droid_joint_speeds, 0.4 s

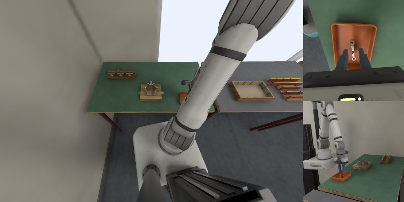R joints 40 23 136 0 21 -118, 335 -234 59, 0 0 -100, 98 -21 0, 26. Torso joints 491. Base. Camera -11 136 706, 49 -10 -87, -21 -98 0

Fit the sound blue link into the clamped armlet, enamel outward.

[-0.47, -0.25, -0.05, 0.00, 0.30, 0.47, 0.77, 0.000, 0.000, 0.000, 0.000]
